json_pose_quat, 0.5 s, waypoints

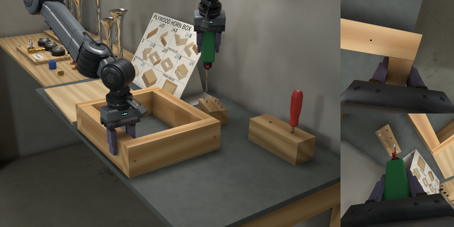R 412 134 246, 23 24 -94, -73 69 -1, 46. L 10 64 53, 0 0 -100, -99 16 0, 42. Base. Camera -596 -820 612, 61 69 -40, 75 -66 0
{"right": {"position": [0.412, 0.134, 0.246], "rotation": [0.154, -0.390, 0.906, 0.064], "gripper": 0.046}, "left": {"position": [0.010, 0.064, 0.053], "rotation": [0.002, 0.649, -0.761, 0.000], "gripper": 0.042}, "base": [0.000, 0.000, 0.000]}

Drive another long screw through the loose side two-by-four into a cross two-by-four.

{"right": {"position": [0.414, 0.134, 0.237], "rotation": [0.155, -0.388, 0.906, 0.064], "gripper": 0.036}, "left": {"position": [0.011, 0.064, 0.054], "rotation": [0.001, 0.648, -0.762, 0.001], "gripper": 0.032}}
